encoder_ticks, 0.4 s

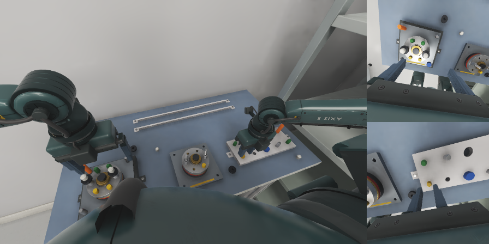R joints 83 84 -108 131 -107 71 -130, 295 -331 59, 0 1 -100, 0 -100 -1, 27. L joints 92 39 -89 128 -87 91 -92, 329 109 190, 0 -1 -100, -1 -100 1, 107. Torso joints 465. Base. Camera 104 -25 531, 64 -21 -74, -32 -95 0
2991,3009,816,3538,825,2859,564,27,3099,2495,1040,3504,1059,3082,1006,107,465,0,0,2048

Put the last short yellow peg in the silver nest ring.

2990,3009,816,3535,824,2862,568,27,3099,2495,1040,3504,1059,3082,1007,107,465,0,0,2048
